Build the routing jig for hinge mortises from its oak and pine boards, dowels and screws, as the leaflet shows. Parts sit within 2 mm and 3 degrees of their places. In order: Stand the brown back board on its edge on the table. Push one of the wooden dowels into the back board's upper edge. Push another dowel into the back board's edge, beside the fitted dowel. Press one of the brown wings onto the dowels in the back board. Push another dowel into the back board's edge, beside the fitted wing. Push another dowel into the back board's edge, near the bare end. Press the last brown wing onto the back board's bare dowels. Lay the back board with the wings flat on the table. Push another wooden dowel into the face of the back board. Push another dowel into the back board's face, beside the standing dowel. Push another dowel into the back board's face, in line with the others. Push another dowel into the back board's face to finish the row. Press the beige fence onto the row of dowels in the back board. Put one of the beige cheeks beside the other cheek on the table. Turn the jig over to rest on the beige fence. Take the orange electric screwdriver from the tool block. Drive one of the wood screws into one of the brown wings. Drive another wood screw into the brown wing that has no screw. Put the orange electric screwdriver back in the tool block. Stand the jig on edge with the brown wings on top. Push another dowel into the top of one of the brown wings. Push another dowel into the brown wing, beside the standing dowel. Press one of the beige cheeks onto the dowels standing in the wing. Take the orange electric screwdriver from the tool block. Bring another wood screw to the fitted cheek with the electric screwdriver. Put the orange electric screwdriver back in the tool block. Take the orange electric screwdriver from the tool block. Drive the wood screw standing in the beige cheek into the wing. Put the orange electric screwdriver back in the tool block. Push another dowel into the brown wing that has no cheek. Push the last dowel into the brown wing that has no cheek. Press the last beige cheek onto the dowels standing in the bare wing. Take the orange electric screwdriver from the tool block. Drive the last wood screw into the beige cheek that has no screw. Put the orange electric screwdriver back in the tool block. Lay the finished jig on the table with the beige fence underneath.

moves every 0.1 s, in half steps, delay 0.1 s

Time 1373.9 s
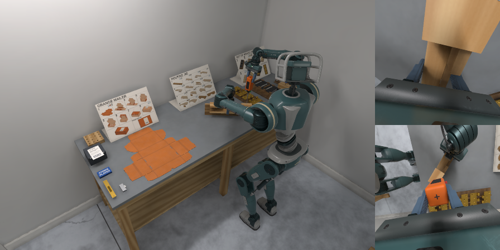C539 R614737665485598488435500576042e696698677 L578809664501600501508499600058e551734596

R500506500
hold
hold
hold
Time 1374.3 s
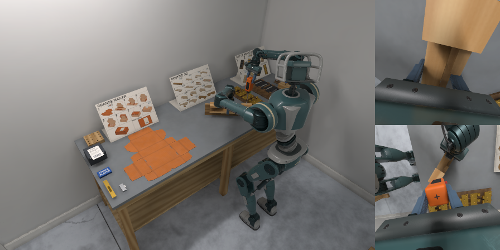C539 R614739665485598488435500576042e696698678 L578809664501600501508499600058e551734596

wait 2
R500500502
R500506500
R500512500
R498514500
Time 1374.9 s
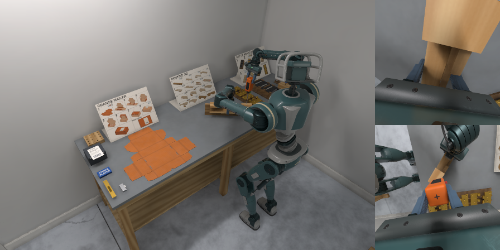C539 R614739665485598488435500576042e696698678 L578809664501600501508499600058e551734596

R498522502
R498524502
R498528502
R498528502
